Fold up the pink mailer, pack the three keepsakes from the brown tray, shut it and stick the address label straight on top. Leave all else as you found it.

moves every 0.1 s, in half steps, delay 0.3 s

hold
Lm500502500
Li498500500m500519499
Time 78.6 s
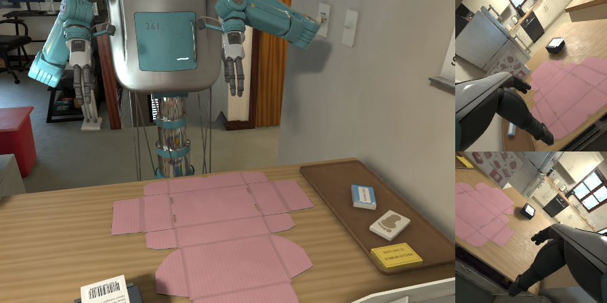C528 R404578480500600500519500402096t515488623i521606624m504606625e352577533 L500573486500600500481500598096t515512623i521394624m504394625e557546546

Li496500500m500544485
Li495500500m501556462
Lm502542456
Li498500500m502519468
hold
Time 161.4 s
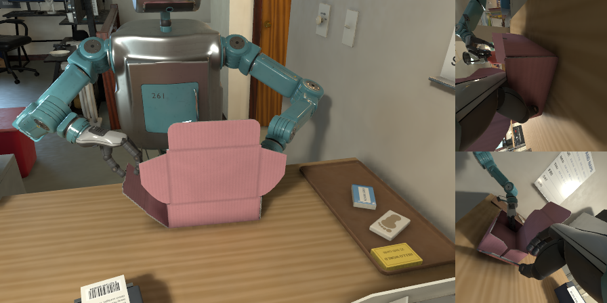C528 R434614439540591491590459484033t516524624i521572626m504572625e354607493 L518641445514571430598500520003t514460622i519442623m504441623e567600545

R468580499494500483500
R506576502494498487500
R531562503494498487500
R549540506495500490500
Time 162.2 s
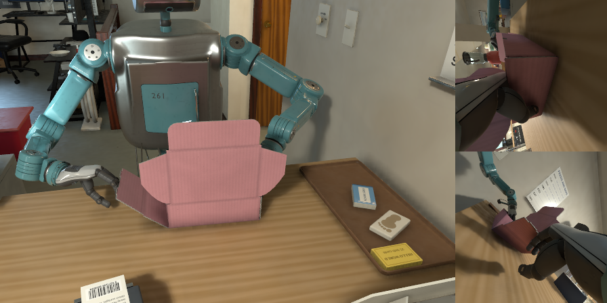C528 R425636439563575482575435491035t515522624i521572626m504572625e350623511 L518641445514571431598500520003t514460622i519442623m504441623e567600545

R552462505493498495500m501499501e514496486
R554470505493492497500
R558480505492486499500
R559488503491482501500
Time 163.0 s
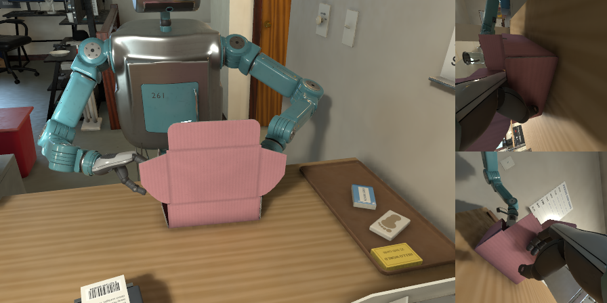C528 R449626442569570482572431507034t515522624i521571625m505571626e361624505 L518641445514571431598500520003t514460622i519442623m504441623e567600545

R540522496483482521500i501509502
R531522491480492525500i501511502
R518520486477502528500
R513516483479508528500
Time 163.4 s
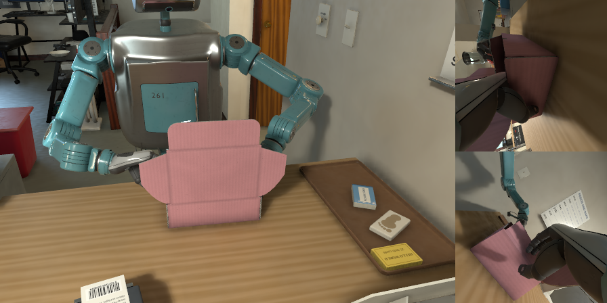C528 R458626442565574485575439525033t515522624i521567624m505572626e370621498 L518641445514571430598500520003t514460622i519442623m504441623e566600545

R510514485479512528500
R509516488482514530500i500498500
R508516495486516531500i500496500
R509520499488516532500i499495500
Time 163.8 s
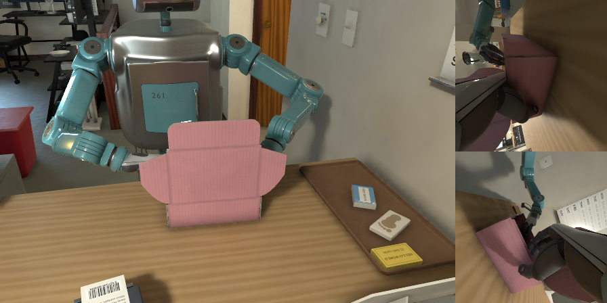C528 R462630439549582472586460532037t515522624i522577626m505572626e373616493 L518641445514571430598500520003t514460622i519442623m504441623e567600545

R508524501491516529500i499494500
R504528500493512523500
R503534499495508518500i500496499
R500540500498506512500
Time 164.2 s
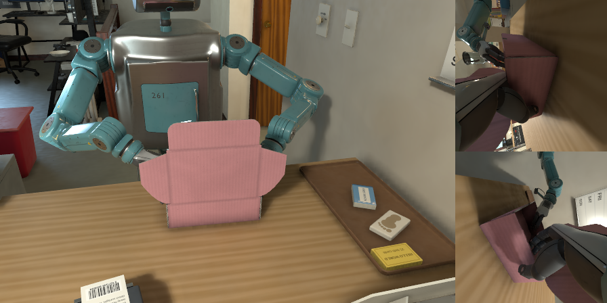C528 R463633438526587458595483525036t515522624i521575626m505572626e373613491 L518641445514571430598500520003t514460622i519442623m504441623e567600545

R500540500500506511500i501497499
R500524500
hold
Ri500498500
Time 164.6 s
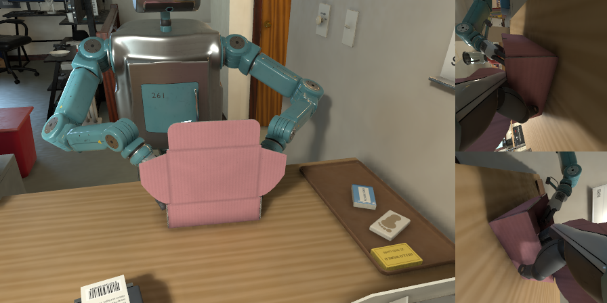C528 R463640438514588454598495519035t515522624i521572625m505572626e375613490 L518641445514571430598500520003t514460622i519442623m504441623e567600545

R499504497
Rt500502500i500500501m500496499
R500500496496500500500t500504500i500501500m500494499
R498498495490500498500i500501500
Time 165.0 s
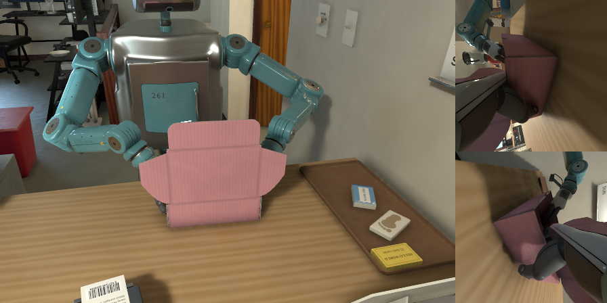C528 R463642439512588455598497518035t515522624i521571625m505572626e376614491 L518641445514571430598500520003t514460622i519442623m504441623e567600545

R498496493488502498500t500504500m499500500 Lt506473487m500509496
R497496490488502498500t500503500
R497496492487500499500t499503500
R498496493487500499500t499503500
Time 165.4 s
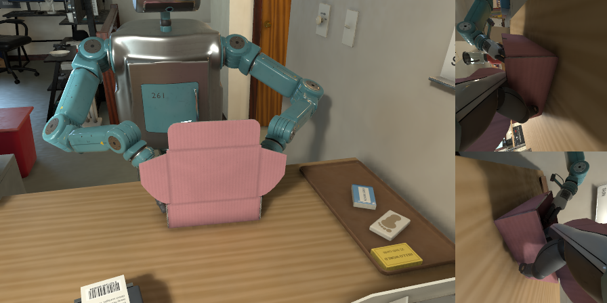C528 R463641438512586451598497518031t516525624i521573625m505569625e375614491 L518641445514571430598500520003t514460622i519442623m504441623e567600545

R498496493488502498500t500503500i500499500
R498498493488502498500t500503500
R497498492488500498500t501511497i500491498m501495498
R498500493488500498500t502523492i499481496m501490497
